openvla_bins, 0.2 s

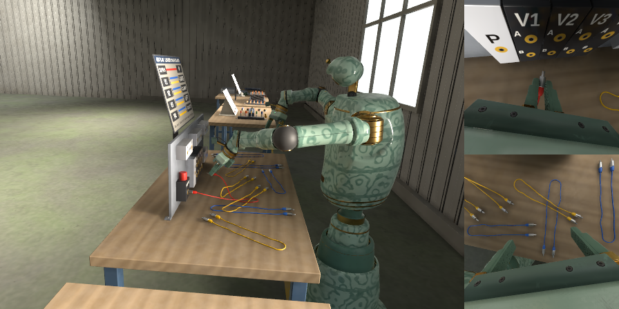R 209 -121 1819, -42 90 12, -32 -27 91, 110. L -88 81 1514, -57 69 45, 41 -23 88, 13. Base. Camera 1429, 4 -96 -27

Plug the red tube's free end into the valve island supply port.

128 128 128 128 128 128 255 128 123 109 130 100 119 0 128 128 128
